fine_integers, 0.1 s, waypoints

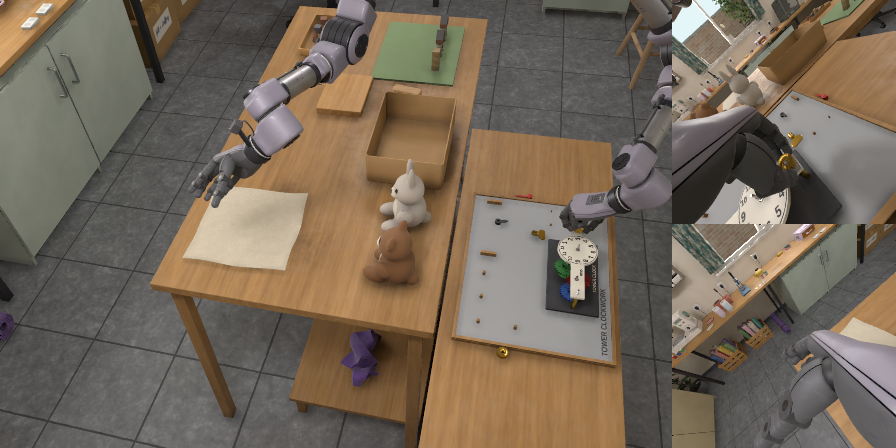R 774 -275 354, 87 -8 -49, -31 -86 -40, 96, tips 15 -12 123, 26 105 124, 5 106 125, -16 106 122, -40 102 103. L 215 385 91, 2 -4 -100, -10 99 -4, 18, tips 15 -30 124, 22 -63 125, 5 -63 125, -12 -43 55, -28 -40 51. Base. Camera 1383 535 1305, -53 -41 -74, -55 83 -6
77403,-27504,35379,-24510,7276,-14672,9600,1502,-1207,12306,2592,10543,12444,500,10633,12532,-1610,10618,12174,-3972,10202,10319,21550,38533,9075,-1532,31213,-584,1845,1480,-2983,12386,2191,-6332,12516,500,-6323,12476,-1181,-4308,5526,-2772,-4005,5096,0,0,0

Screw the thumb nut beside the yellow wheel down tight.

77436,-27551,35454,-24516,7267,-14668,9600,1499,-1202,12307,2592,10539,12445,500,10631,12533,-1610,10615,12175,-3972,10200,10320,21716,38643,9075,13150,28687,-499,448,1628,-4414,11911,2097,-5595,12240,500,-5564,12160,-1170,-4312,5518,-2751,-4013,5089,-40,3,-2
